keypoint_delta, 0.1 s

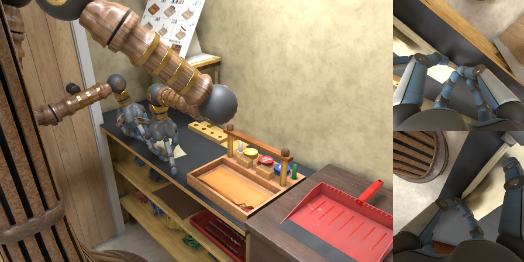R -175 711 1174, -2 100 5, 92 0 40, 0, tips 0 -6 179, 127 0 171, 1 12 178, -127 0 171. L -297 700 1344, 22 97 14, -83 26 -49, 0, tips 0 9 178, 45 0 179, 0 -10 180, -45 0 179. Base. Camera 1531, -2 46 89, 100 5 0

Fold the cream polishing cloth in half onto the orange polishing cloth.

R498497499500500500509499504t500515490i491500505m499480487r509500505 L500498500496500498504498502t500487492i500500500m500524484r500500500 B500500500
